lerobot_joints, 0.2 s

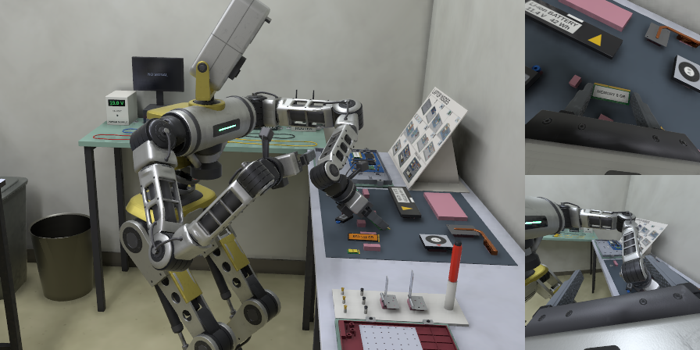R joints 34 24 -6 110 -62 88 -62, 367 -81 1009, -22 97 -8, 90 23 36, 110. L joints 95 15 -111 95 -125 102 130, 519 137 819, 50 56 -65, 74 -67 0, 67. Torso joints 282. Base. Camera 1055 -1197 1415, -54 78 -32, 82 57 2
{"right_j1.pos": 34.2, "right_j2.pos": 24.4, "right_j3.pos": -6.1, "right_j4.pos": 110.3, "right_j5.pos": -62.0, "right_j6.pos": 88.3, "right_j7.pos": -62.0, "right_grip.pos": 100, "left_j1.pos": 94.8, "left_j2.pos": 15.2, "left_j3.pos": -110.9, "left_j4.pos": 95.3, "left_j5.pos": -125.2, "left_j6.pos": 101.9, "left_j7.pos": 129.6, "left_grip.pos": 61, "t1.pos": 281.6, "forward.pos": 0.0, "left.pos": 0.0, "turn_left.pos": 0.0}

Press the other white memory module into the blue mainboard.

{"right_j1.pos": 34.2, "right_j2.pos": 24.4, "right_j3.pos": -6.1, "right_j4.pos": 110.2, "right_j5.pos": -62.0, "right_j6.pos": 88.3, "right_j7.pos": -62.1, "right_grip.pos": 100, "left_j1.pos": 94.6, "left_j2.pos": 15.2, "left_j3.pos": -110.9, "left_j4.pos": 95.3, "left_j5.pos": -125.3, "left_j6.pos": 101.8, "left_j7.pos": 129.7, "left_grip.pos": 61, "t1.pos": 281.6, "forward.pos": -0.1, "left.pos": -0.2, "turn_left.pos": 0.0}
